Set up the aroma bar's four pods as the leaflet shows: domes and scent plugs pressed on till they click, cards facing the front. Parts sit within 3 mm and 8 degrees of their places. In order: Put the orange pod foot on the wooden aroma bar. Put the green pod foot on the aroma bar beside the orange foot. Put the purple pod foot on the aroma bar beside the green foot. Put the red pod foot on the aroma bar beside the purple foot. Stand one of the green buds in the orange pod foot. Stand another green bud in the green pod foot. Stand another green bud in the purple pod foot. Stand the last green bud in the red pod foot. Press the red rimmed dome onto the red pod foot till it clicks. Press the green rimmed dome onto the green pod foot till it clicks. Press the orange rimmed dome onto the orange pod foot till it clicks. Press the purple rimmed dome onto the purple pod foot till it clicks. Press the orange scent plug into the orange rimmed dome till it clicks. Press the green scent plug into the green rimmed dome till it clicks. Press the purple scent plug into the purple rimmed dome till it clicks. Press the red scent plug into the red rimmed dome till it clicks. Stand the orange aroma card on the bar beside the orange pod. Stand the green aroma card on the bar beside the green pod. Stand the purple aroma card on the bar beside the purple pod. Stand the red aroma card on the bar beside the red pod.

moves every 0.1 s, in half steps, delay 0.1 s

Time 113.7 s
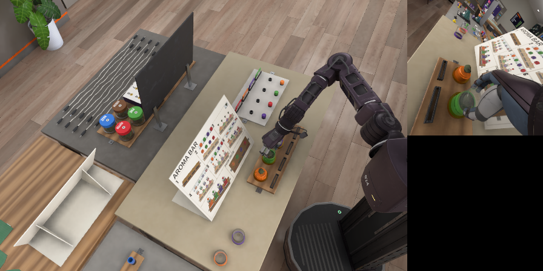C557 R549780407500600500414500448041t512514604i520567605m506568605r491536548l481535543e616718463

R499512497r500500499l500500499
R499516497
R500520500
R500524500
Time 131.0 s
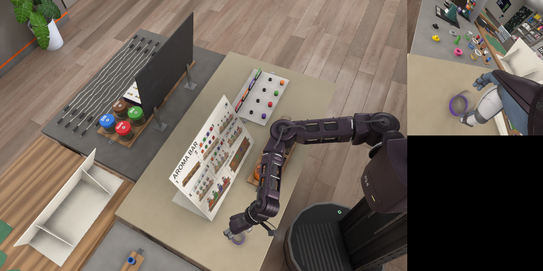C557 R510783323500600500404500472060t513503604i519576605m505576605r491534556l482533550e553728394

R503498499
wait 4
R501516498t500506500i500497500m500498500
R501532498t501516500i500492501m500493500r500500498l500500498
R501540498t500508500i500496500m500497500r500500499l501500500
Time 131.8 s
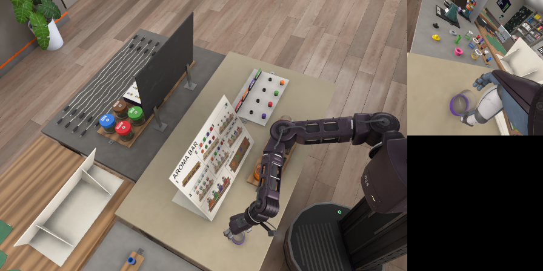C557 R510785323500600500404500472056t513506604i519574605m505575605r491534556l482533550e553729394

R503534499t500498500i500499500
R503522499t499493500r500500501
Ri500501500
Rt500498500
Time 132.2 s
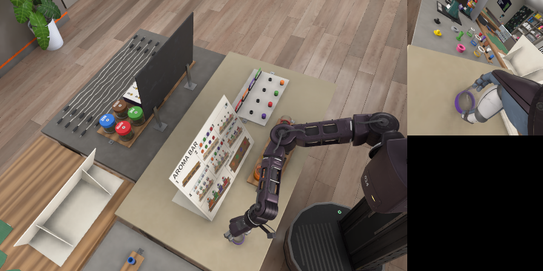C557 R510790323500600500404500472052t512507604i519571605m505572605r491534555l482533550e554733393

R503500499t500505500i500495500m500495500
Ri500495500
Rt500505500i500495500m500495500
Rt501508500i500497500
Rt502526494i499488498m500489497r500500498l500500498
Rt504542485i499479495m500480493
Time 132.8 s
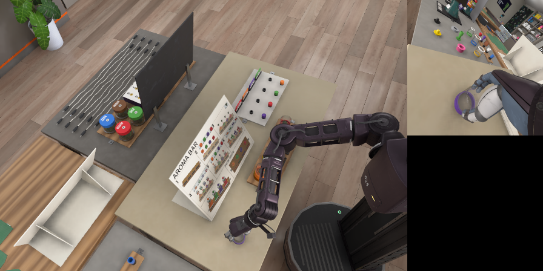C557 R510791323500600500404500472045t513511605i520568605m505568605r491534556l483533550e554733393

Rt504544482i498477494m500478492r500500497
Rt504540485m500478493l501500498
Rt503534489i498481496m499482495r500500498
Rt502525494i499486498m499486497r500500498l501500498
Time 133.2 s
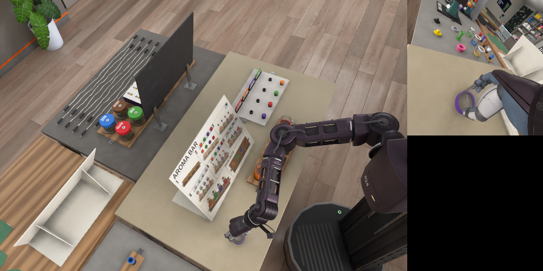C557 R510791323500600500404500472041t513513605i520567605m506568605r491534553l483533547e554733393

Rt501518496i499490499m499490498r500500498l500500498
Rt501513498i499492499m500492499r500500498
R503488499t501508499i499495500m500495500r500500498l500500498
R503470499t501507500i499496500m500496500r500501498l500501499
R501446498
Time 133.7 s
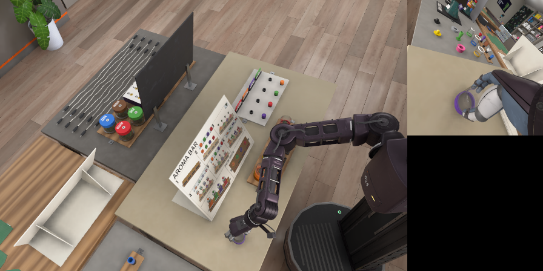C557 R510789323500600500404500472044t513511604i520567605m505568605r492533550l482533545e554733393

R501424498t500512498i499494499m500494498l500501500e493454506
R504422497t501520497i499490499m500491498r500501499l500501500e493446506
R504436497t502527494i499486498m500487497l500501499e496458505
R503460499t502528493m500487497r500501499
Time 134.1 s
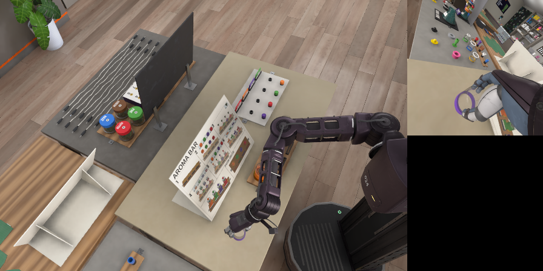C557 R510775323500600500404500472043t513511605i520566605m505567605r492535549l482534544e553725395

R501480498t502527494r500501499
Rt501524494i499488498m500488497
Rt501522495i499489498m500489497
Rt501518497i499491499m500491498r500501499
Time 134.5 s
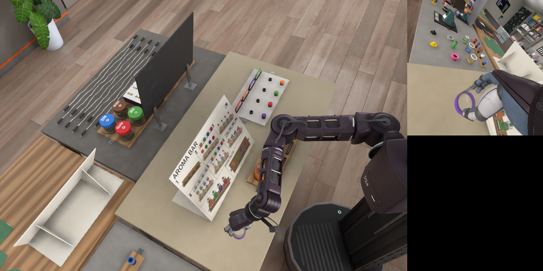C557 R510772323500600500404500472042t513512605i520566606m505567605r492536548l482535543e552722395

Rt501515498i499493499m500493499l500501499
Rt500513498i499494499m500494499
Rt500511499i499495499m500495499 B498498500
B493491500
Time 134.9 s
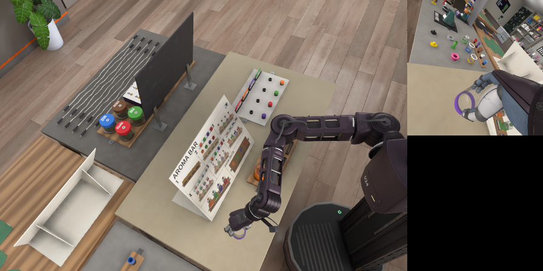C557 R510772323500600500404500472043t513511604i520567605m505567605r492537547l482536543e552722395

Rt501516497i499492499m500492498 B485482500
Rt502522496i499490499m500490498 B477472501
Rt502525494i499488498m500488497 B470463501
Rt502524495 B465457501
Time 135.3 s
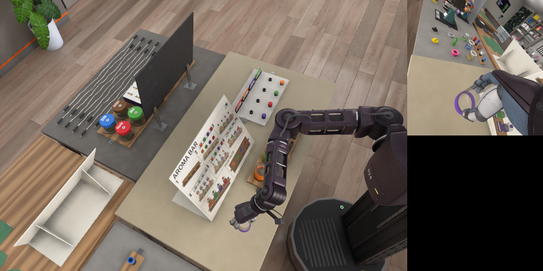C557 R517772331500600500404500472043t513512604i520566605m505567605r492537547l481536543e558722402

Rt501523495 B462453501
Rt501521496i499489499m500489498 B460450501
Rt501520497i499491499m500490498 B459449501
Rt501518497m500491498 B460451501
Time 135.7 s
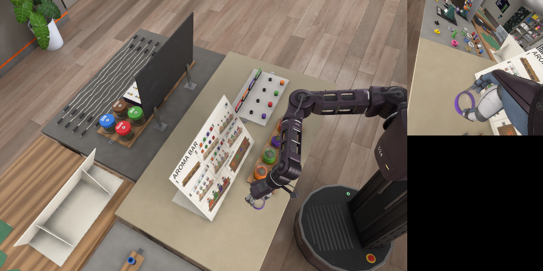C557 R532772353500600500404500472043t512512604i520566605m505567605r492537547l481536543e572722422

Rt501516497i499492499m500492498 B462455500
Rt501514498i499493499m500493498 B466460500
B473467501
Rt501516497i499492499m500492498 B480475501
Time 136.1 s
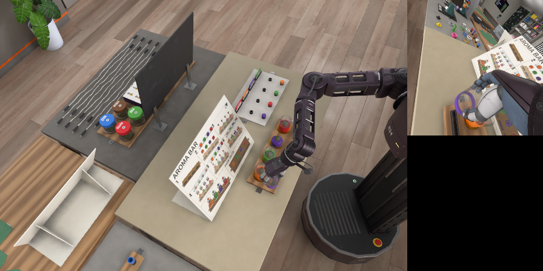C557 R547772373500600500404500472043t513511604i520566605m505567605r492537547l481536543e587722442

Rt501520497i499491499m500491498 B488485500
Rt502521496i499490499m500490498 B495494500
Rt502522496m500489498
hold
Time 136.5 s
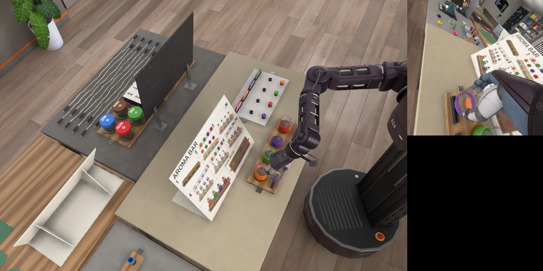C557 R551772378500600500404500472043t513512604i520566605m505567605r492537547l481536543e593722450

hold
Rt501521496
Rt501520497m500490498
Rt501519497i499491499m500491498
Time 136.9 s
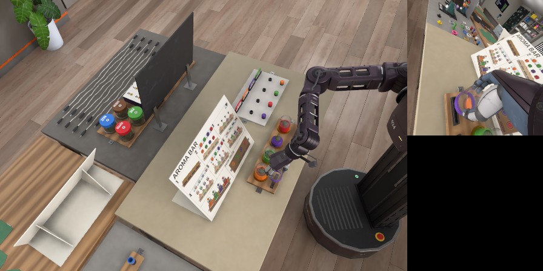C557 R551772378500600500404500472043t513512604i520566606m505567605r492537547l481536543e592722450

Rt501518497
hold
Rt501517497i499492499m500492498
hold
R511496510500502500500t501516498e500492509
R525494527500506500500t501517497e503476530
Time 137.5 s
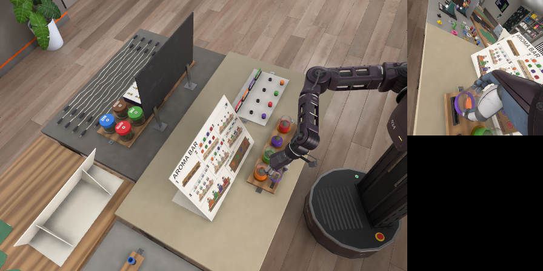C557 R551772378500600500404500472043t513511605i520566606m505567605r492537547l481536543e592722450

R542490551500510500500
R555488570500512500500t501519497i499491499m500491498
R556488584500514500500t501520497m500490498
R548488591500514500500t501520496i499490498
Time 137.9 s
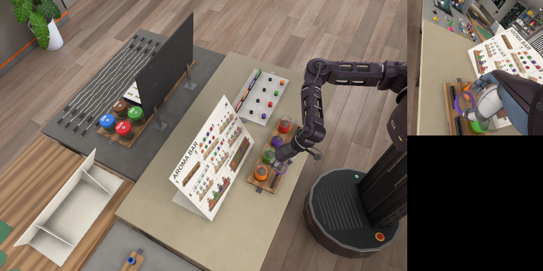C557 R558770387500600500403499477043t513511605i520566606m505567605r492537547l481536543e594718460

R532488597501516498500
R513486599501516498500
R496488602501516498500
R484494601503516499500
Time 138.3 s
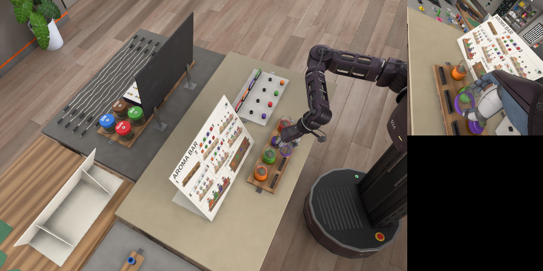C557 R564768407499600499401499488043t513512604i520566605m505567605r492537547l481536543e600718477

R480512585503514499500t501518497i499491499m500491498
R484534563500510500500
R489544537
R495542515
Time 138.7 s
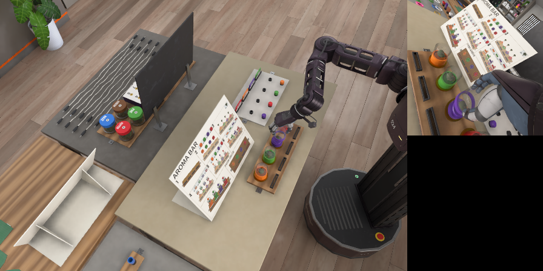C557 R560770425500600499400500497043t513512604i520566605m505567605r492537547l481536543e608719489

R499528502
hold
R504502497
R504500497
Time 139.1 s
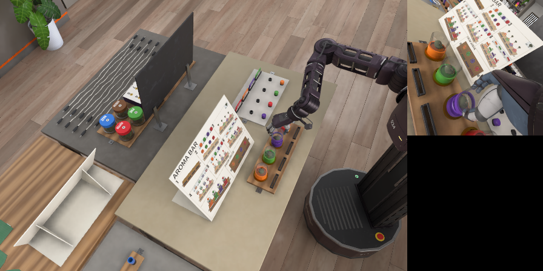C557 R559777427500600499400500498043t513512604i520566605m505567605r492537547l481536543e609723490

hold
R501500498
hold
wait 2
R503502495502500501500
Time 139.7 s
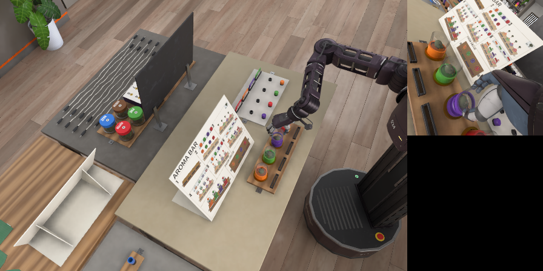C557 R559777427500600499400500498043t513512604i520566605m505567605r492537547l481536543e609723490

R504504491e492492489
R504508491e492490489
R503508495t500522495i499489498m500489497l500499501e497494496
R503510499t502537488i498481496m500482494r500499501e499500497
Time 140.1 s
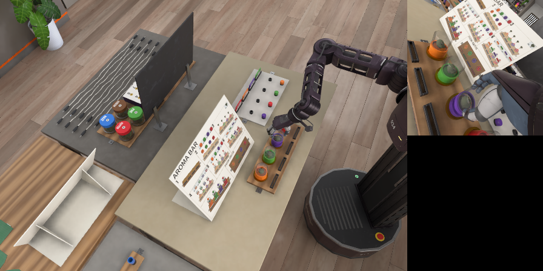C557 R559778426499600500400499498043t513512604i520566605m505567605r492537547l481536543e608722489

R503512499t505547479i498475493m500476491
R501510498
R501510498t506547479i498475493m499475491r499500499
R501512498l501500499
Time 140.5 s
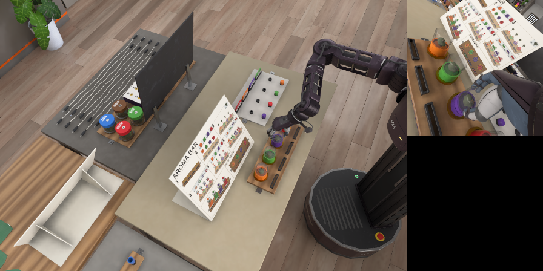C557 R559780426499600500400499498041t512513604i521566605m506567605r492536548l481535543e608722489

R501516498
R500520500
R502524501
hold
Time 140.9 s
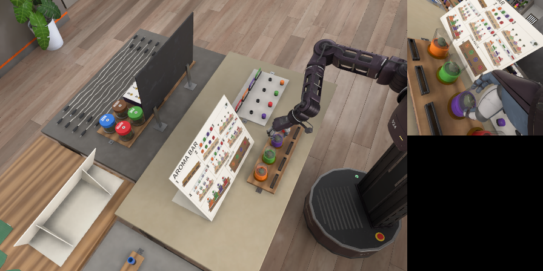C557 R560781426499600500400499498041t511513604i521565605m505567605r491536547l482535543e608723489

R500520500
R500510500
R500500500
R500498500
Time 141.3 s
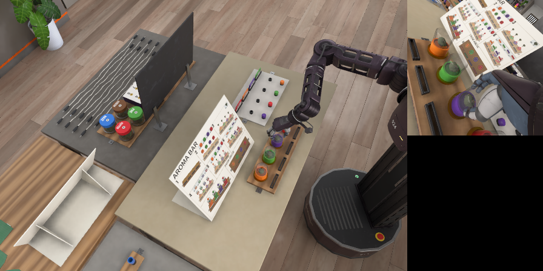C557 R560781426499600500400499498041t511513604i521566605m505567605r491536547l482535543e608723489

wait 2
Rt503527494i498487498m500487497
Rt499500500i500499500m500499500
Rt500498500i500502500m500502500
Rt500497499i500504500m500504500
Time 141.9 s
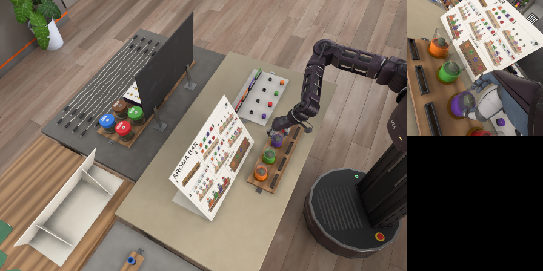C557 R559781426499600500400499498043t512512605i521566605m505567605r491536547l482535543e608723489

Rt501490499i500510500m500510500r500500501l500500501
Rt501491499i499509500r500499505l500499502
Rt501496500i499503500m500503500r500499504l500498505
Rt500502501i499498500m500497500l500500504
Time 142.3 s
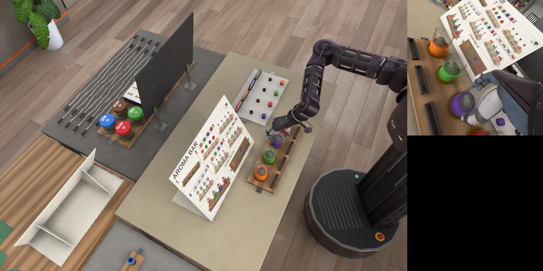C557 R559781426499600500400500498060t512503604i521575605m505576605r491535548l482534543e608723489

Ri500497500r501498503l500500502
Rt500503500m500497500l501500501
Rr500499503l501500501
hold
